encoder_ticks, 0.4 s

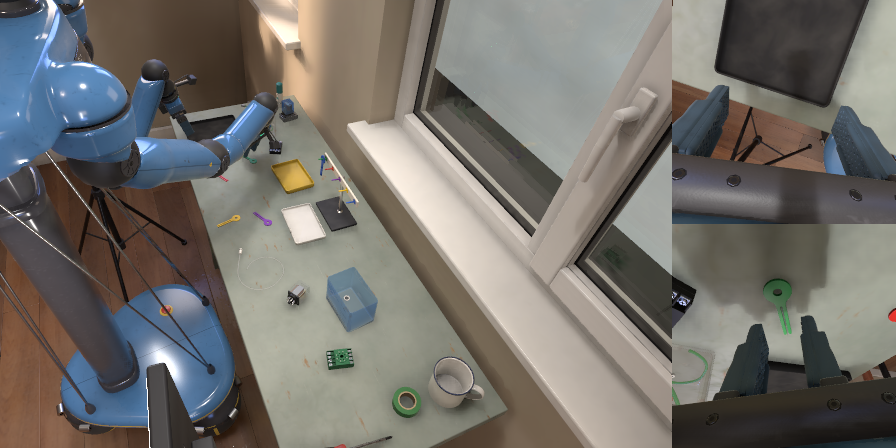R joints -41 47 45 22 -86 -76, 503 259 42, -18 35 -92, -90 -44 0, 32. L joints 39 -6 137 0 -111 140, 343 424 101, 27 21 -94, 1 -98 -21, 94. Torso joints 591. Base. Camera 88 -947 1007, 38 58 -72, 87 -50 6
1585,2585,2555,2300,1067,1184,32,2487,1976,3612,2051,781,3643,94,591,0,0,2048

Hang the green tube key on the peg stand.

1570,2604,2471,2299,1139,1177,32,2487,1976,3612,2051,781,3643,94,591,0,0,2048
